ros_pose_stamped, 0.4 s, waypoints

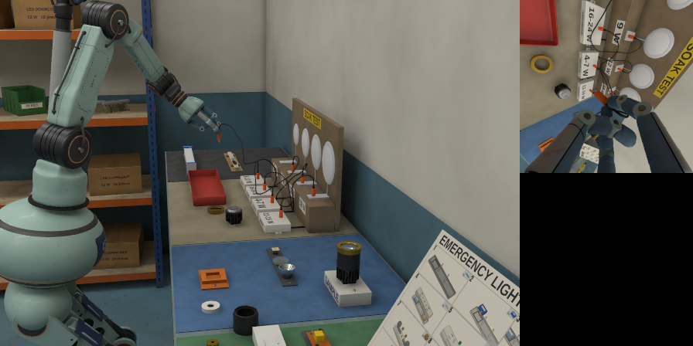R 431 289 278, 72 -19 -66, 60 -30 74, 17, tips 0 29 103, 8 5 146, -9 6 146. Base. Camera 223 -1630 673, 18 95 -27, 98 -19 0
pose: {position: {x: 0.4314, y: 0.2888, z: 0.2780}, orientation: {x: 0.758, y: 0.507, z: 0.270, w: 0.309}}
gripper: {position: 0.0166}
thumb: {thumb_x: 0.0000, thumb_y: 0.0286, thumb_z: 0.1027}
index: {index_x: 0.0077, index_y: 0.0055, index_z: 0.1462}
middle: {middle_x: -0.0092, middle_y: 0.0057, middle_z: 0.1461}
base: {forward: 0.0000, left: 0.0000, turn_left: 0.000}

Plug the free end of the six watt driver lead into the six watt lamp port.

pose: {position: {x: 0.4317, y: 0.2895, z: 0.2777}, orientation: {x: 0.758, y: 0.507, z: 0.270, w: 0.309}}
gripper: {position: 0.0014}
thumb: {thumb_x: 0.0000, thumb_y: 0.0285, thumb_z: 0.1028}
index: {index_x: -0.0005, index_y: 0.0054, index_z: 0.1427}
middle: {middle_x: -0.0010, middle_y: 0.0049, middle_z: 0.1429}
base: {forward: 0.0175, left: 0.0577, turn_left: 0.001}
